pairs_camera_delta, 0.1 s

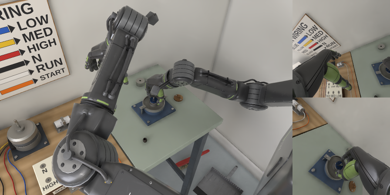R 31 6 889, -2 68 73, -66 -56 50, 18, tips 15 24 124, 15 68 125, 6 45 63, -10 42 56, -22 41 51. L -106 -76 686, 0 71 71, 76 46 -45, 96, tips 15 12 123, 21 -106 124, 4 -106 125, -13 -107 122, -28 -104 102. Base. Camera 693, 0 -70 -71

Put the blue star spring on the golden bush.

R: position x=+0 y=-14 z=-13 rotation rx=-0.3 ry=+0.6 rz=+0.4 grip=+13 thumb thumb_x=+0 thumb_y=-10 thumb_z=+0 index index_x=+0 index_y=+10 index_z=+0 middle middle_x=+0 middle_y=-1 middle_z=+4 ring ring_x=+0 ring_y=-1 ring_z=+3 little little_x=+0 little_y=-2 little_z=+2 | L: position x=+0 y=+0 z=+0 | base forward=+0 left=+0 turn_left=+0.0
